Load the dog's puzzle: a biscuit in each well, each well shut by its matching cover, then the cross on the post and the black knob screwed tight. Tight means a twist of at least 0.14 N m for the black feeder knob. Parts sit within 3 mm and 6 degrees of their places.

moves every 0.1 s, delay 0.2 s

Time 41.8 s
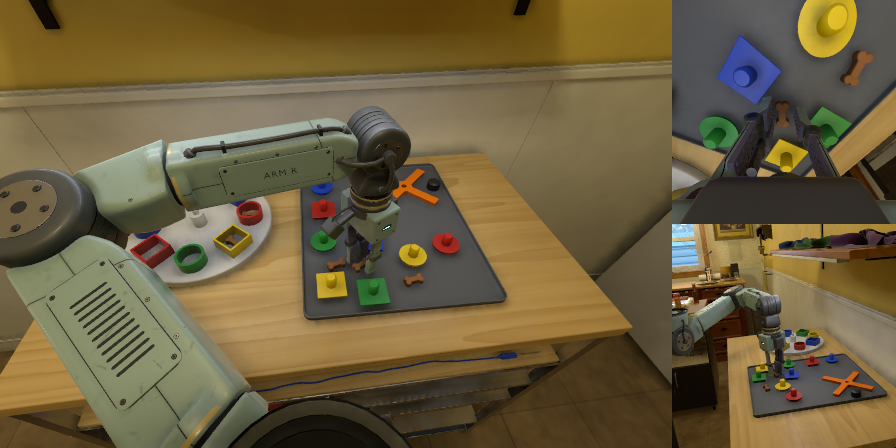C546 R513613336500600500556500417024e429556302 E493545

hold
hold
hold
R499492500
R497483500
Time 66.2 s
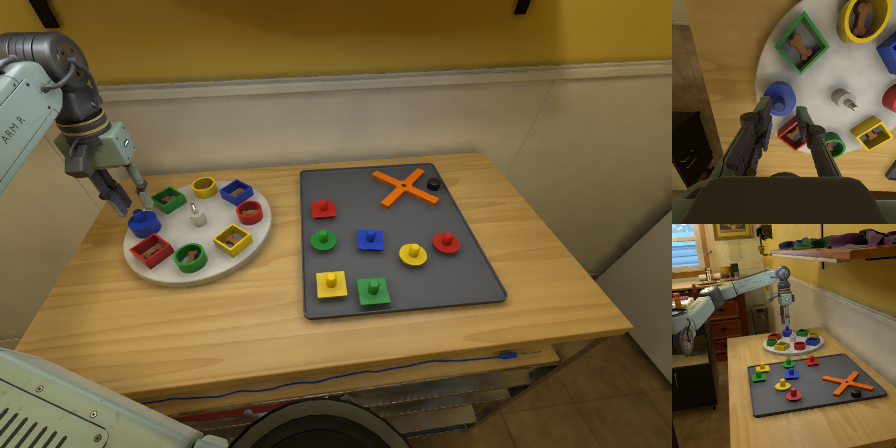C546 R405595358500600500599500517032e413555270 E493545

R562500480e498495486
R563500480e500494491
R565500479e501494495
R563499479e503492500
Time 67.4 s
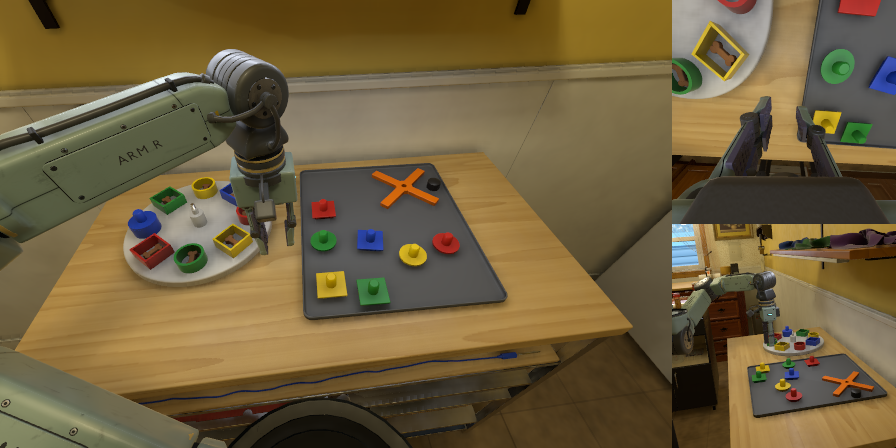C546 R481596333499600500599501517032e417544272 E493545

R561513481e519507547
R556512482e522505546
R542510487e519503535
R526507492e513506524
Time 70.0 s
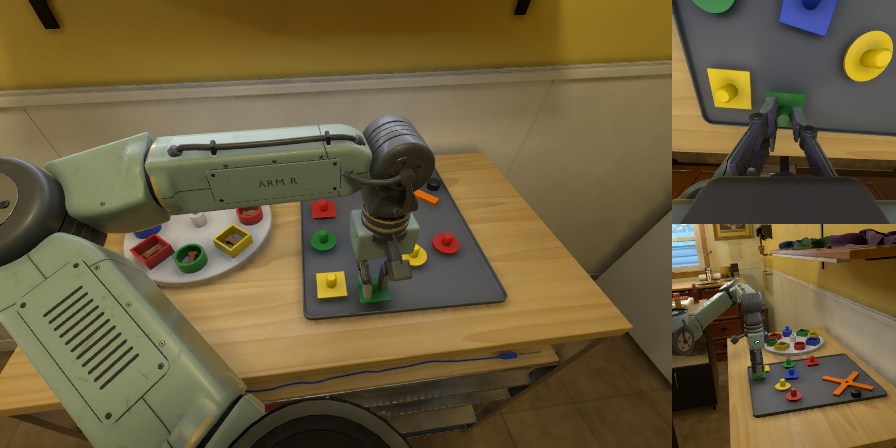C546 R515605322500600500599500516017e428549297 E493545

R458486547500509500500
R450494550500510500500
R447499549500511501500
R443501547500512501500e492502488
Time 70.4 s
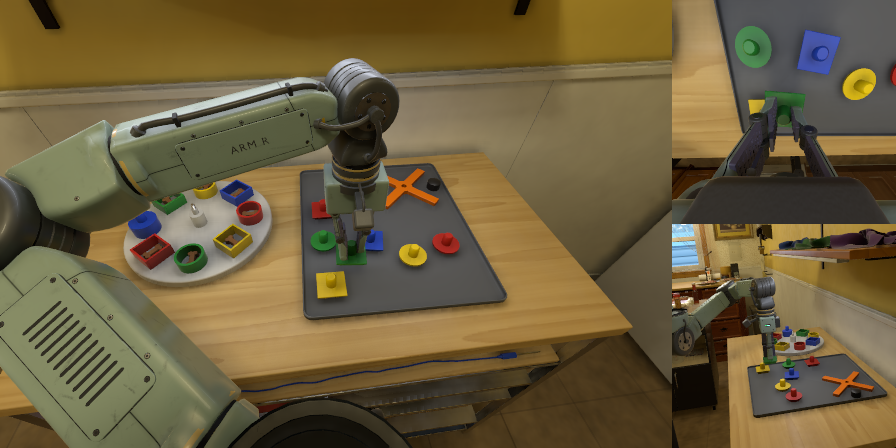C546 R504597335500600500600499507017e425551294 E493545

R443501543500512501500e495494488
R440500540501512501500e495498490
R440500536501511501500e496507497
R437501532501511501500e495507495
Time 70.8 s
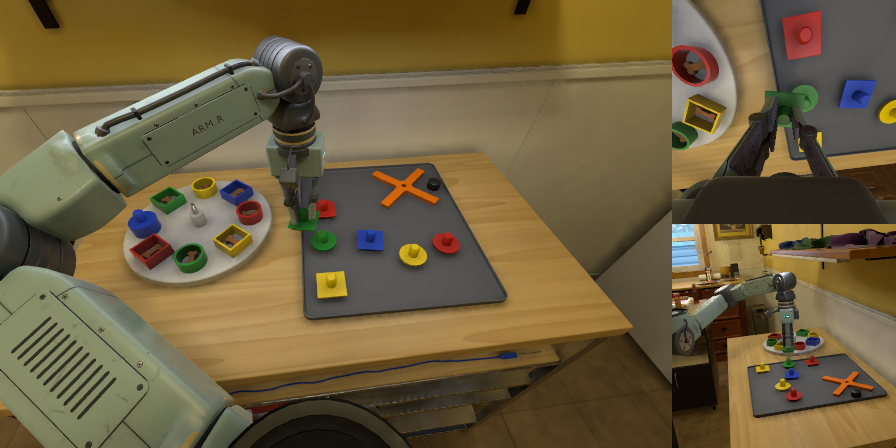C546 R479596357501600499599499489017e421554289 E493545

R436501528501511501500e498495494
R433501525501512501500e499493494
R433500522501512501500e500498499
R430501519501512501500e500504502
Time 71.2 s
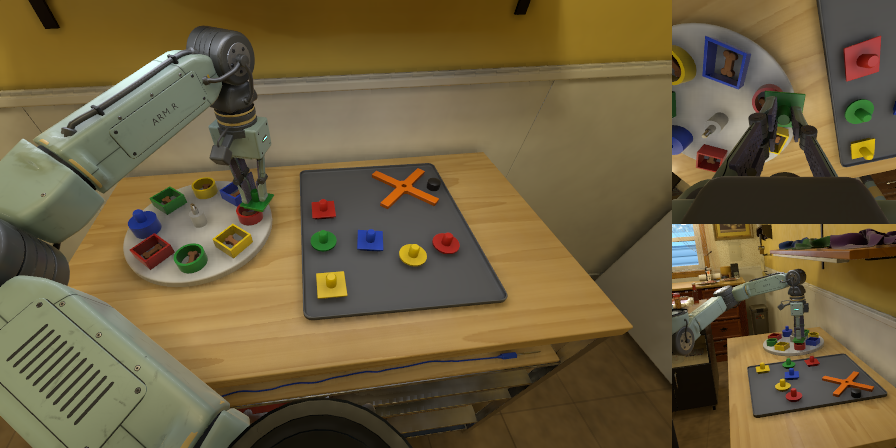C546 R453596369501600499596499473017e420554288 E493545

R430501515501511501500e501505505
R430501511501511501500e502504508
R436502508501510501500e503504509
R450506505500507501500e504504508
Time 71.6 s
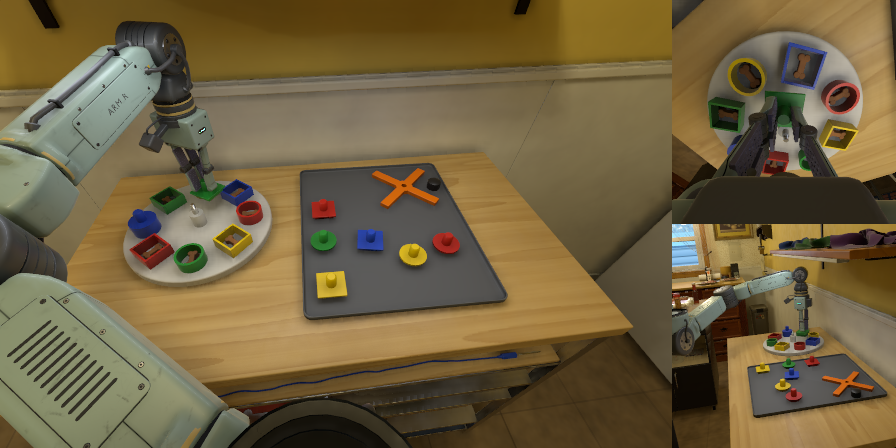C546 R428596376501600500591499459017e420556289 E493545

R468510503500505501500e503503505
R485508502e501502501
Re499502499
R499500500
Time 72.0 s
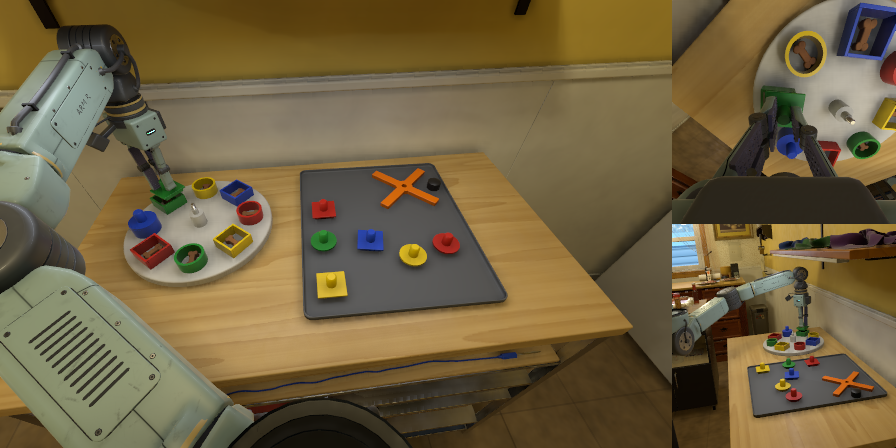C546 R407599379501600499586499449017e422558292 E493545

hold
hold
hold
hold
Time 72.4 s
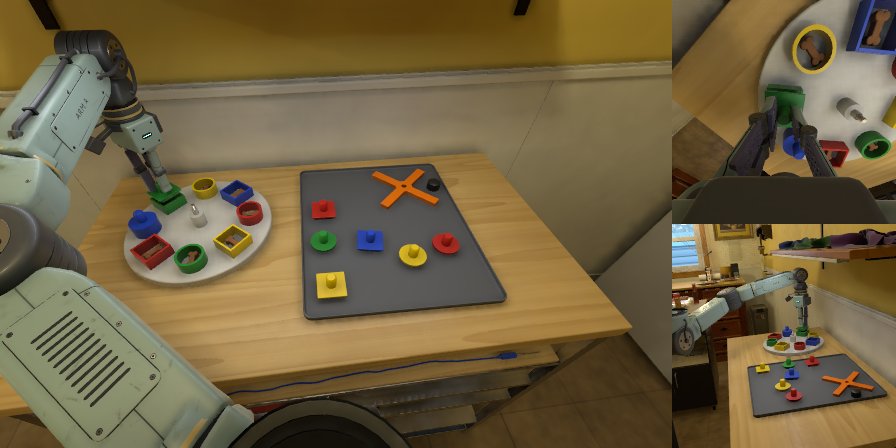C546 R406600379500600500586499449017e422558292 E493545

R500502500
R500504500
R500505500
R500504500
R500504500
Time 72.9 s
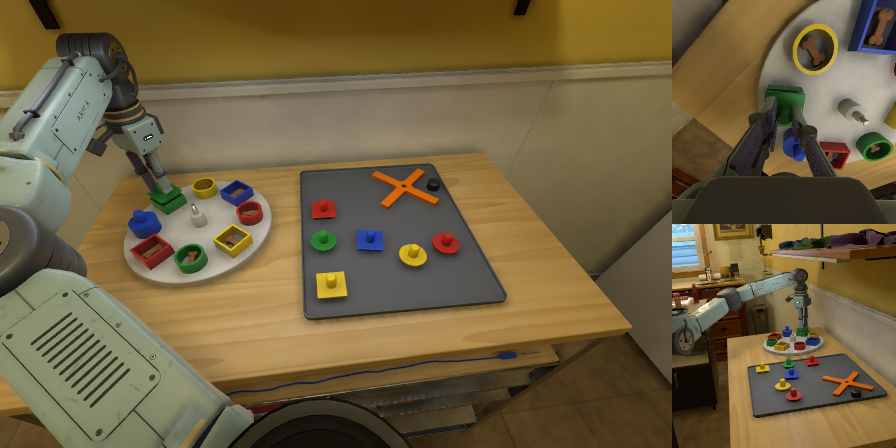C546 R406601379500600500586500449017e421559292 E493545

R500505500
R500505500
R500504500
hold
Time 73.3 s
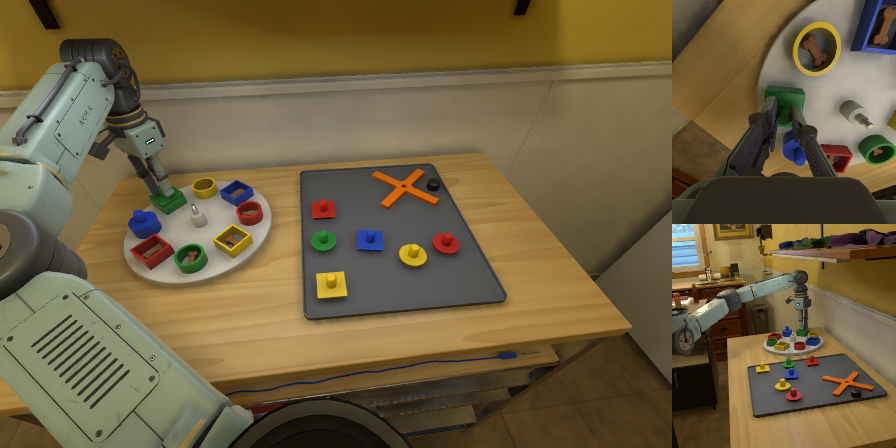C546 R406603379500600500586500449017e421560292 E493545

R500501500
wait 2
R500500500500500500515
R500499500
R500493500
R500486500
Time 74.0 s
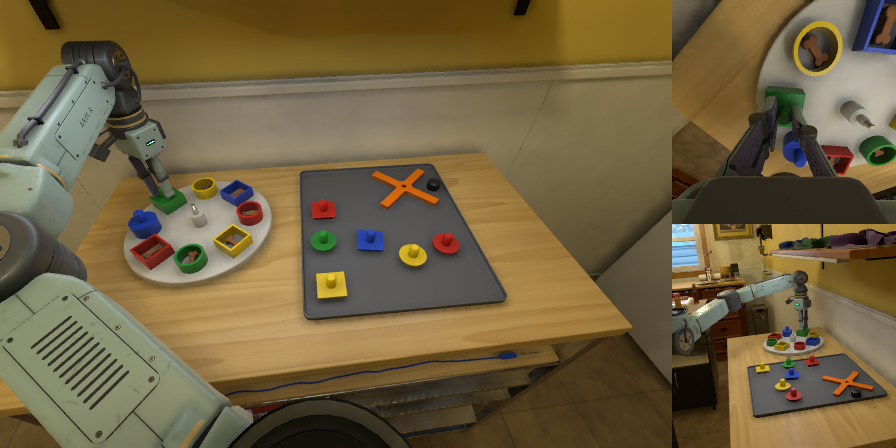C546 R406603379500600500586500449020e421560292 E493545

R502482500
R507483500
R521490499e500492496
R537496499e498495493
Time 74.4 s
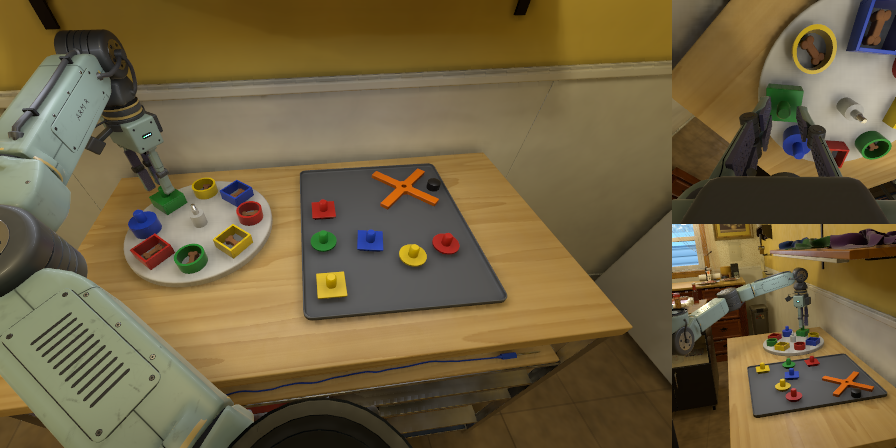C546 R406598379500600500586500449032e422558292 E493545

R554499498e497498492
R566499498e499499497
R572500498e502498501
R573501498e506496507
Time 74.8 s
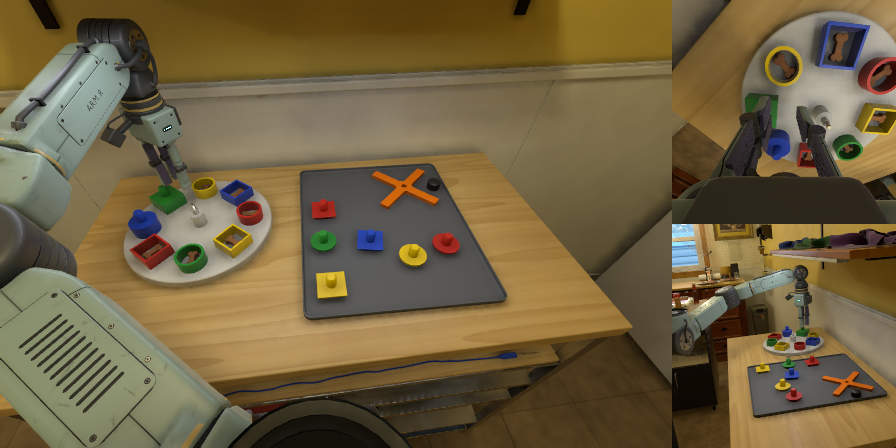C546 R424596378500600500586500449032e421556290 E493545

R573503498e508497511
R573505497e511499517
R573508497e513500520
R573512498e516501523
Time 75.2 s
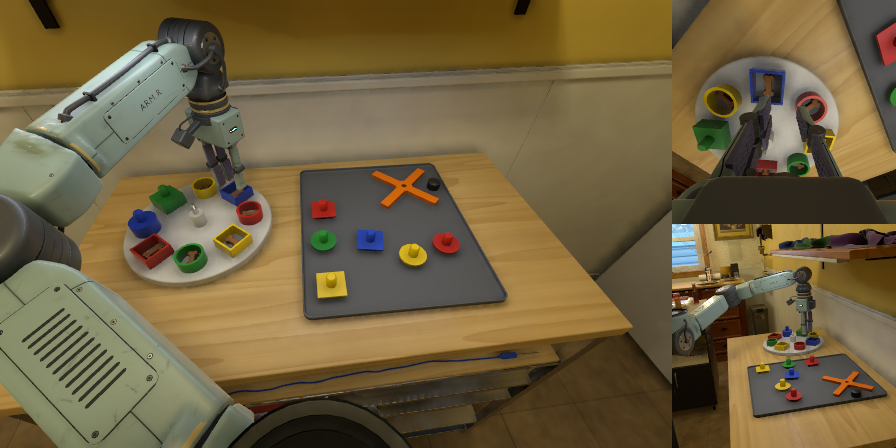C546 R449596377499600500586501449032e423554292 E493545

R570513498e518501524
R563513498e519502524
R548510498e516502519
R530507499
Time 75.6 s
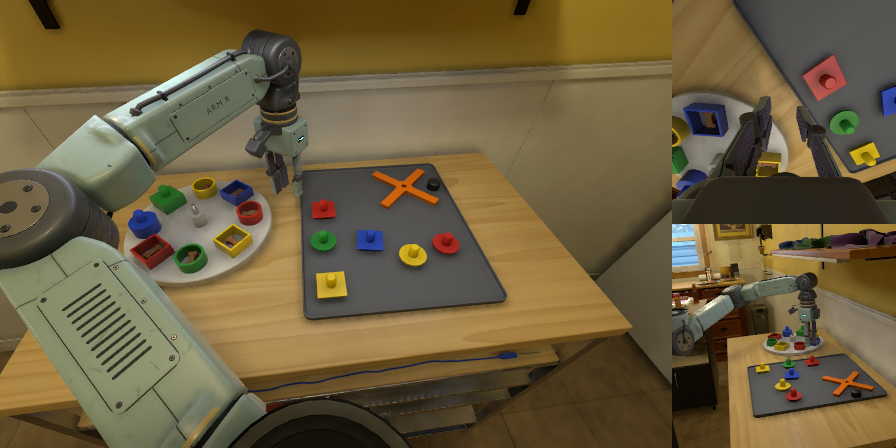C546 R482601375500600500586500449032e431554304 E493545

R514503500
R504501500
hold
hold
